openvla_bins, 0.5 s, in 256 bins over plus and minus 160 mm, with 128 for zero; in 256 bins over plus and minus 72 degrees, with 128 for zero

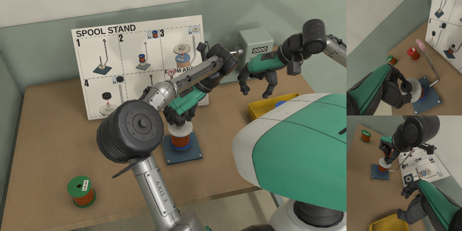R 232 -66 907, 5 69 72, -90 -29 34, 37, tips 15 21 124, 24 73 125, 6 73 126, -10 40 66, -22 39 60. L 19 11 910, 3 69 72, 97 -20 14, 21, tips 15 -22 124, 15 -71 125, 6 -45 65, -10 -42 58, -22 -41 52. Base. Camera 795, -5 -69 -72

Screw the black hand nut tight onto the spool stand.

128 128 128 128 128 128 99 128 128 128 128 128 128 128 128 128 128 128 128 128 128 128 128 128 128 128 128 128 1 129 115 126 129 141 126 128 129 130 128 128 130 128 128 129 128 128 128
